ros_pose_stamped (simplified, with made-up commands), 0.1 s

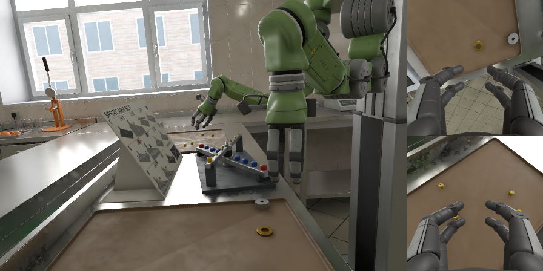R 606 -388 97, 48 -36 -80, -60 -80 0, 39, tips 18 -27 147, 18 27 147, -18 27 147, -18 -28 147. L 400 528 148, 0 0 -100, -37 -93 0, 41, tips 19 28 146, 18 -29 146, -18 -29 146, -18 29 146. Base. Camera 537 1016 327, 3 -98 -20, -100 -2 -7
right_pose: {position: {x: 0.6063, y: -0.3876, z: 0.0974}, orientation: {x: 0.901, y: -0.297, z: 0.301, w: 0.100}}
right_gripper: {position: 0.0387}
right_thumb: {thumb_x: 0.0184, thumb_y: -0.0274, thumb_z: 0.1468}
right_index: {index_x: 0.0184, index_y: 0.0273, index_z: 0.1468}
right_middle: {middle_x: -0.0184, middle_y: 0.0273, middle_z: 0.1466}
right_ring: {ring_x: -0.0184, ring_y: -0.0276, ring_z: 0.1469}
left_pose: {position: {x: 0.4005, y: 0.5284, z: 0.1478}, orientation: {x: 0.982, y: -0.191, z: 0.001, w: 0.001}}
left_gripper: {position: 0.0413}
left_thumb: {thumb_x: 0.0187, thumb_y: 0.0283, thumb_z: 0.1462}
left_index: {index_x: 0.0184, index_y: -0.0289, index_z: 0.1463}
left_middle: {middle_x: -0.0184, middle_y: -0.0289, middle_z: 0.1460}
left_ring: {ring_x: -0.0184, ring_y: 0.0286, ring_z: 0.1463}
base: {forward: 0.0000, left: 0.0000, turn_left: 0.000}

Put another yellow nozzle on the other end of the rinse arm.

right_pose: {position: {x: 0.6094, y: -0.4409, z: 0.0857}, orientation: {x: 0.894, y: -0.317, z: 0.299, w: 0.108}}
right_gripper: {position: 0.0386}
right_thumb: {thumb_x: 0.0184, thumb_y: -0.0281, thumb_z: 0.1468}
right_index: {index_x: 0.0184, index_y: 0.0271, index_z: 0.1469}
right_middle: {middle_x: -0.0184, middle_y: 0.0272, middle_z: 0.1467}
right_ring: {ring_x: -0.0184, ring_y: -0.0279, ring_z: 0.1469}
left_pose: {position: {x: 0.4005, y: 0.5282, z: 0.1477}, orientation: {x: 0.982, y: -0.191, z: 0.001, w: 0.001}}
left_thumb: {thumb_x: 0.0187, thumb_y: 0.0288, thumb_z: 0.1462}
left_index: {index_x: 0.0184, index_y: -0.0290, index_z: 0.1462}
left_middle: {middle_x: -0.0184, middle_y: -0.0291, middle_z: 0.1460}
left_ring: {ring_x: -0.0184, ring_y: 0.0283, ring_z: 0.1462}
base: {forward: 0.0000, left: 0.0002, turn_left: 0.000}
